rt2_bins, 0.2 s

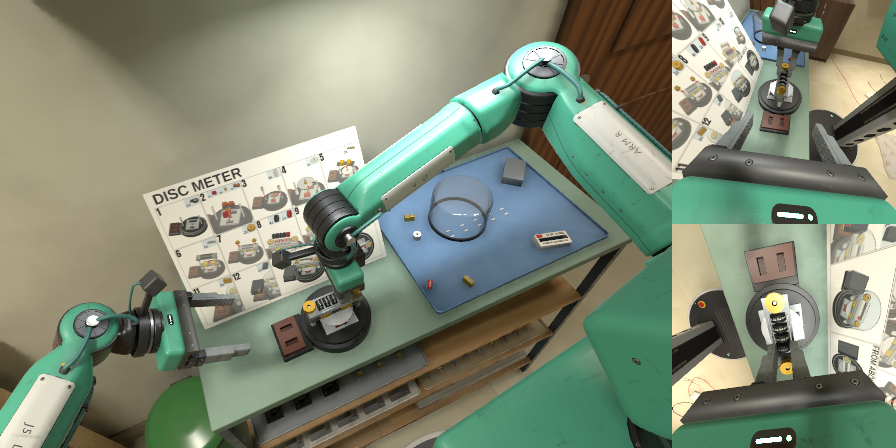R 470 86 98, 0 0 -100, 100 -8 0, 19. L 476 281 158, -6 -82 -57, -100 8 0, 88. Base. Camera 109 242 763, 59 -26 -76, -48 -87 -7

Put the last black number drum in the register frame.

0 128 128 128 128 128 128 177 128 128 128 128 128 128 51 128 128 128
